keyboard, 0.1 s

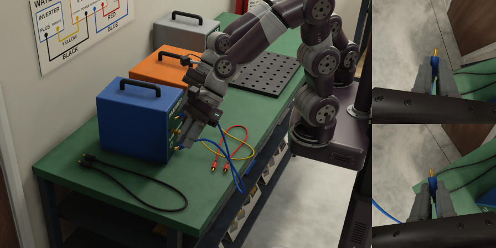R 11 808 1287, -44 80 -40, -66 1 75, 14. L 10 791 1104, -48 80 -36, -61 -1 79, 14. Base. Camera 2019, 1 55 83, 100 -2 0

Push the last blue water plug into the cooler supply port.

R> d1 w1 x14 L> d1 r1 w1 x14 B 5 -17 2.7
